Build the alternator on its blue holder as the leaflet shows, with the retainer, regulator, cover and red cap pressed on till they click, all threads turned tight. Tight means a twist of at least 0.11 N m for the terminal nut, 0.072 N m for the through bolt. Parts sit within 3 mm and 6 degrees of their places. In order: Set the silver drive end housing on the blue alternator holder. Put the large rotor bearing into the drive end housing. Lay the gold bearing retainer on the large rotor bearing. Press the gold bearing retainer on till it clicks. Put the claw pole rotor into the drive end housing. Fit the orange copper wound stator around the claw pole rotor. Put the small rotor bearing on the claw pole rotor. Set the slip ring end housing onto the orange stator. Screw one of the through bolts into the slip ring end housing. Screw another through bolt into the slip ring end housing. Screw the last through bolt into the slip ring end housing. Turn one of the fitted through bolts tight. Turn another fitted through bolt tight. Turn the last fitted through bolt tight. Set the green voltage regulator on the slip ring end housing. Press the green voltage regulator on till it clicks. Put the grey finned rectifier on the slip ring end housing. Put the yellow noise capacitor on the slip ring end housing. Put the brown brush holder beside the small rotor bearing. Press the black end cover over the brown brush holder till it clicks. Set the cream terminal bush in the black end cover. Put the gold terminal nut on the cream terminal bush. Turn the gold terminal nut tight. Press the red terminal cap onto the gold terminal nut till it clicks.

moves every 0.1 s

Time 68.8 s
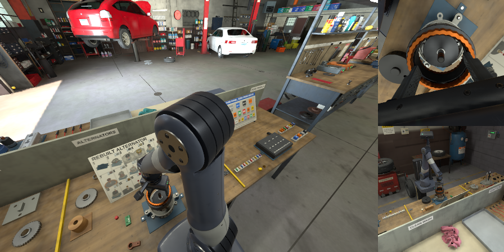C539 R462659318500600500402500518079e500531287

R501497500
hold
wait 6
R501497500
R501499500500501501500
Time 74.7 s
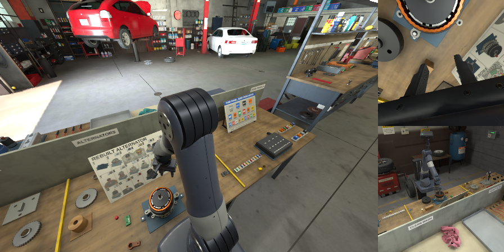C539 R470663345499600505401499515049e498535300

R514511551504497499500
R514511551504498500500
R515511550504498500500
R515510549504497499500
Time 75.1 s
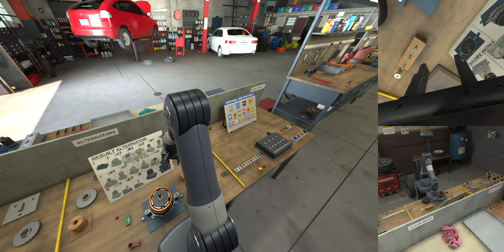C539 R476668367500600510401499511049e497541314

R515510550504497499500
R515511550504498500500
R515511550505498500500
R515511549505497499500
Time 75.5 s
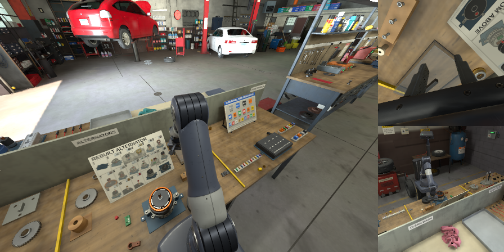C539 R483673389500599515400499507049e499548327

R516512548504497499500
R516513548504498500500
R516512549504498500500
R514512549503498499500
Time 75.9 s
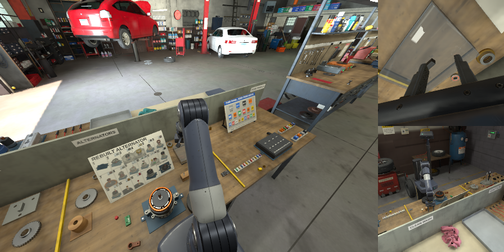C539 R490678410500598520400499503049e502559339

R511512549503498499500
R507513549503499500500
R503512550503499500500
R496512550
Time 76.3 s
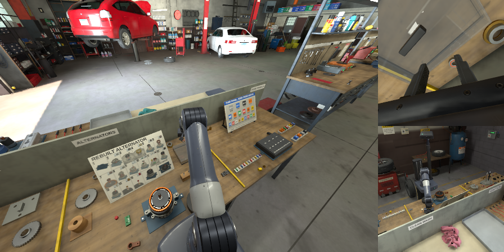C539 R492684432500597523400500501049e504574350

R490512547
R488512536
R489512525
R492508514
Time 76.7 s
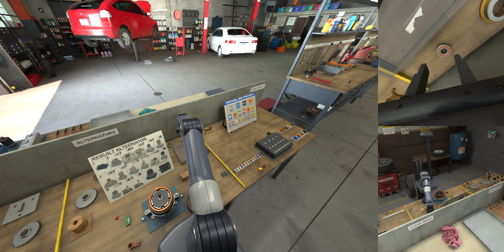C539 R488689447500597523400500501049e502592358

R496504507
hold
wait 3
R500499499
R499499498
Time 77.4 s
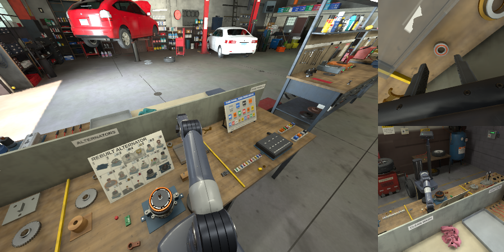C539 R487690448500597523400500501049e501596359

hold
hold
hold
R500508497
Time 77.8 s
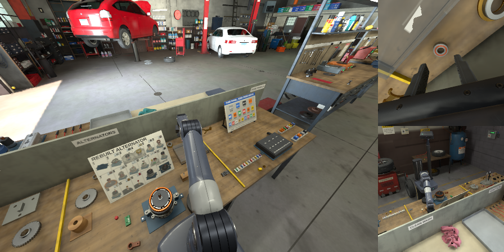C539 R487690448500597523400500501049e501595359

R499518496501499500500
R499526500
R500527504500500500500
R500522505
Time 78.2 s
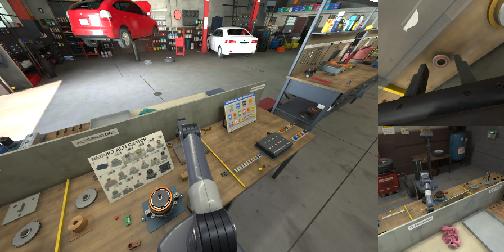C539 R487701448500597524400500501049e501602361

R500514503
R500506501
hold
hold
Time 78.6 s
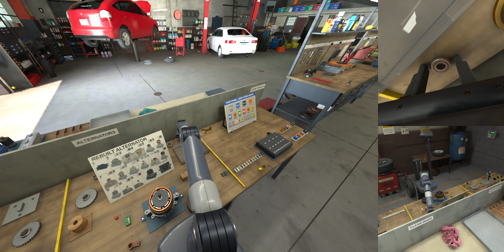C539 R487704449500597524400500501049e500607362

R501498499500500500460
R501499499500500500460
R501499499500500500460
R500499499500500500465
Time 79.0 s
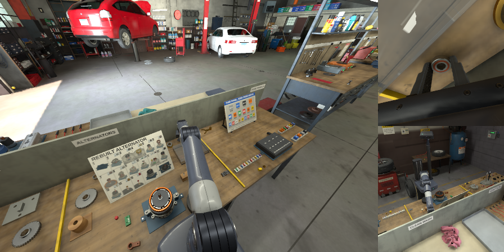C539 R487704449500597524400500501034e501607362

hold
hold
R501483499
R502467497
R506460488
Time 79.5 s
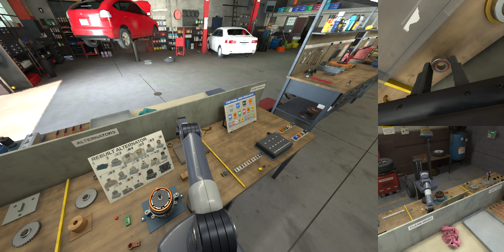C539 R487695448500597524400500501034e501601361

R510464476
R512472464
R512482454
R507487449
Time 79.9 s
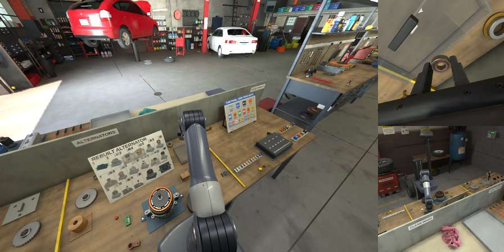C539 R492685432500597524400500501034e503578353

R501487448
R495487448
R491488449
R487488450
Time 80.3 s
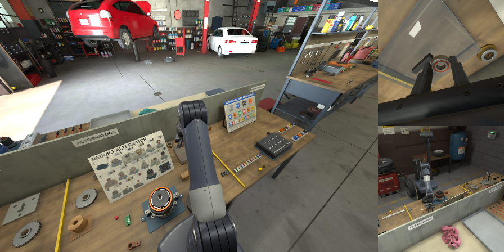C539 R489679409500597524400500501034e502561341

R485487450
R485487451
R485488451
R485488451
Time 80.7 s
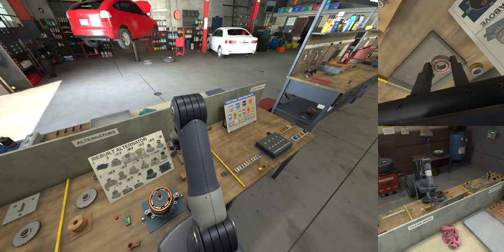C539 R482674388500597524400500501034e499550329

R485487451
R486487450
R487488451
R487488450
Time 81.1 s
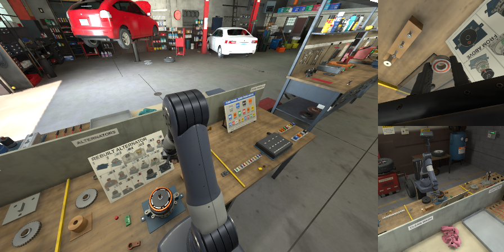C539 R476669367500597524400500501034e497541314

R486487450
R486487450
R487488451
R488488451
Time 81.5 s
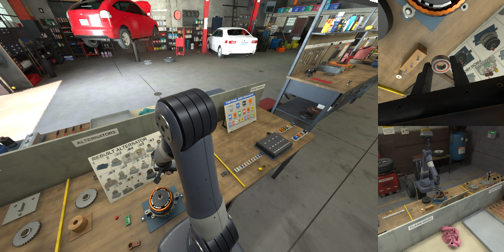C539 R470663345501597524400500501034e497535299

R488488450
R487488450
R487490451
R489496460
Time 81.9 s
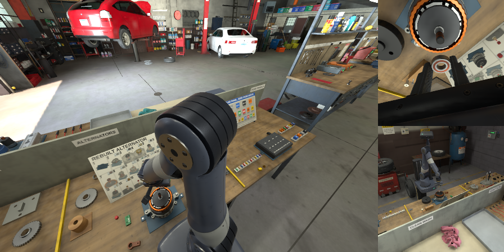C539 R464659324501597524400500501034e501531285

R492502470
R495504483
R498502492
R499501497
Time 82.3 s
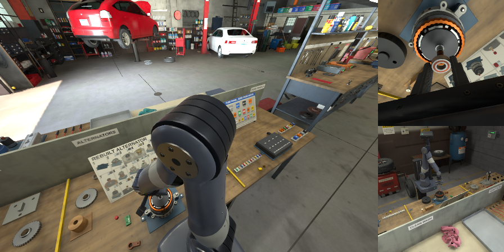C539 R462660317501597524400500501034e501531282

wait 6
R501500501
hold
hold
hold
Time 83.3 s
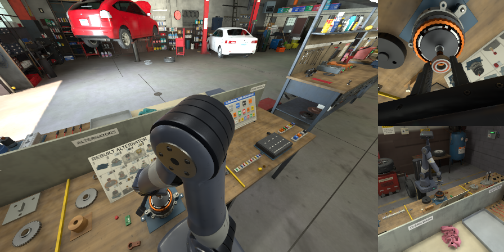C539 R462660318501597524400500501034e500531283

R501501501
R501503501500501500500
R501504501
R501505501
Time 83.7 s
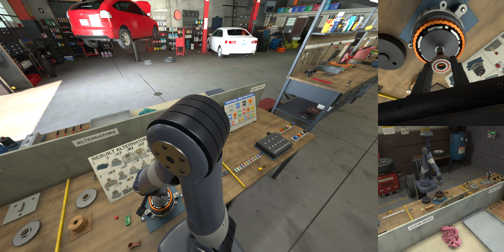C539 R462662318501597524400501502034e499531283

R501505501
R501505500
R501505500
R500506500
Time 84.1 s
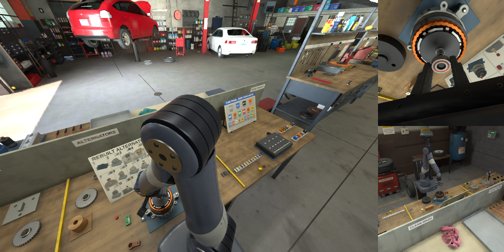C539 R462664318501597524400500502034e496532285

R500506500
R501505500
R501505500
R501505501
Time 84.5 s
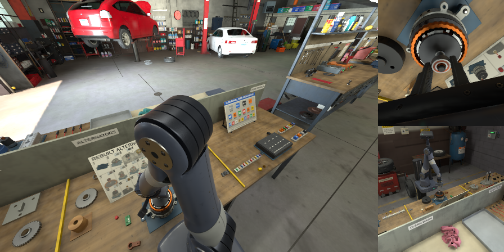C539 R462667318501597524400500502034e493533287

R501505501
R501505500
R501505500
R501505500
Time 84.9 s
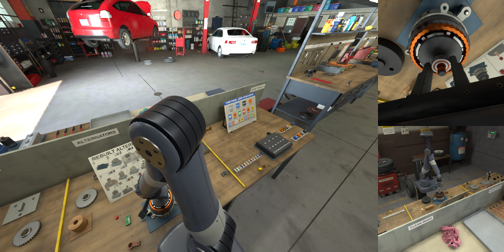C539 R462669318501597523400500502034e491534288

R501506501
R501506501
R501505501
R501505500
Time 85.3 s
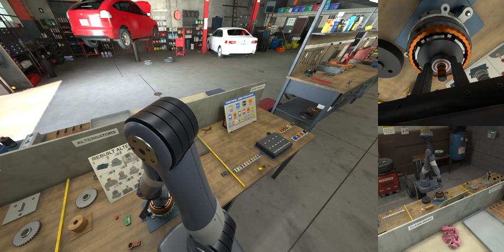C539 R462672318501597523400500502034e488535290

hold
R501500500
hold
hold
hold
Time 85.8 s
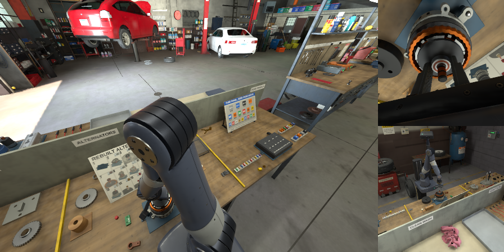C539 R462672318501597524400500502034e487535290

hold
hold
R501500501500500500510
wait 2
R500499500
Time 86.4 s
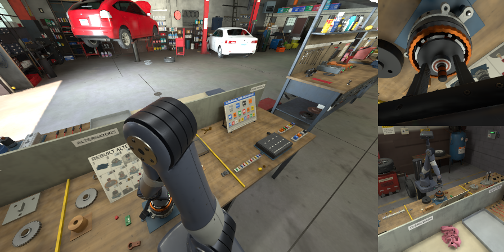C539 R463672318501597524400500502044e487535290

hold
hold
hold
R501486500
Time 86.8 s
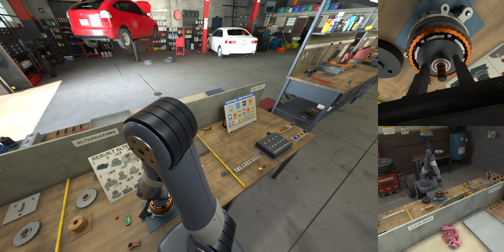C539 R463671318501597524400501502044e488535290

R501472500
R501466500
R501470500
R501482500
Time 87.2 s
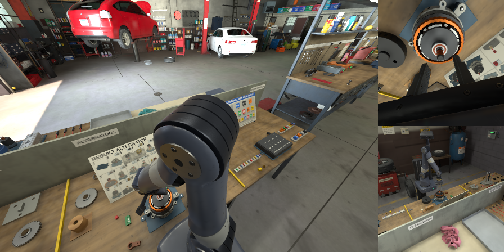C539 R462658318500597524400500502044e501530282

hold
hold
R500500501
hold
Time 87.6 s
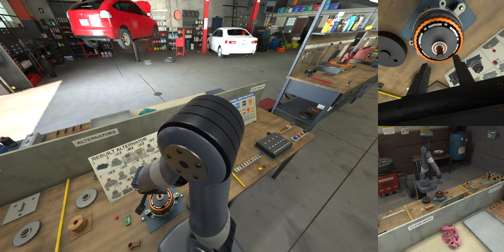C539 R462657318501597524400500502044e503530281

B498505500
B493514500
B488525500
R500499498500500500500 B484534500
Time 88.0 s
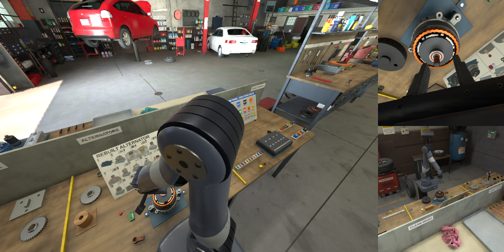C539 R462657318501597523400500502044e504530282

B480542501
R500500499 B477548501
B474553500
B472558500
